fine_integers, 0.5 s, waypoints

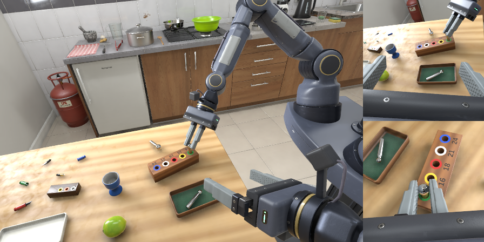R 580 -17 78, 49 54 -68, 73 -68 0, 16. L 522 256 221, 48 -80 -36, -86 -35 -36, 110. Camera 621 494 542, -3 -81 -58, -99 9 -7
58011,-1657,7849,-24016,-10477,-10368,1643,52177,25557,22098,17619,-15326,15199,11000

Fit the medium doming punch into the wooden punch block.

58021,-1696,7788,-24039,-10473,-10348,3070,52195,25542,22085,17617,-15336,15204,11000
